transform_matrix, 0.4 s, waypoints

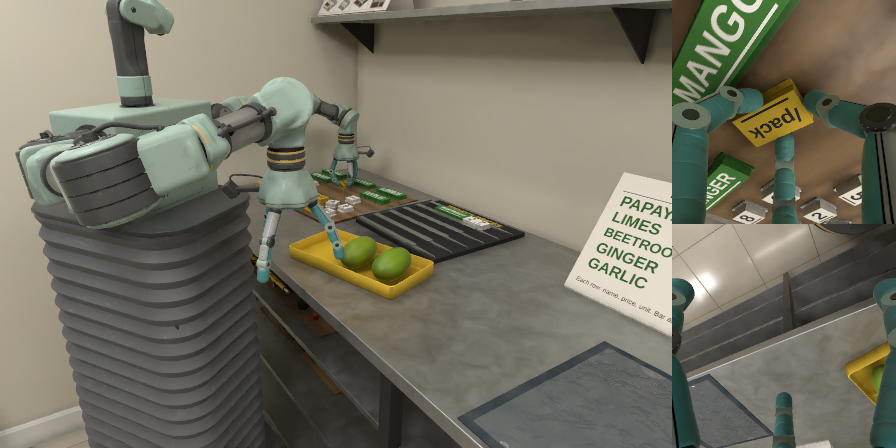R 439 -109 189, 0 0 -100, 0 100 0, 142, tips 0 -82 147, 71 41 147, -71 41 147. L 129 830 29, -1 0 -100, 67 -74 -1, 40, tips 0 27 147, 25 -14 147, -25 -14 147. Base. Camera 818 -743 523, -39 85 -36, 91 42 0
right matrix: -1.000 0.002 -0.002 0.439 0.002 1.000 0.000 -0.109 0.002 0.000 -1.000 0.189; gripper: 0.142; thumb: 0.000 -0.082 0.147; index: 0.071 0.041 0.147; middle: -0.071 0.041 0.147
left matrix: 0.742 0.671 -0.006 0.129 0.671 -0.742 0.002 0.830 -0.003 -0.005 -1.000 0.029; gripper: 0.040; thumb: 0.000 0.027 0.147; index: 0.025 -0.014 0.147; middle: -0.025 -0.014 0.147
base: 0.000 0.000 0.000

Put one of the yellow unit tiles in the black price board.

right matrix: -1.000 0.002 -0.001 0.439 0.002 1.000 0.000 -0.109 0.001 0.000 -1.000 0.189
left matrix: 0.741 0.671 -0.006 0.129 0.671 -0.741 0.002 0.830 -0.003 -0.005 -1.000 0.033; gripper: 0.022; thumb: 0.000 0.019 0.144; index: 0.013 -0.008 0.142; middle: -0.012 -0.007 0.142
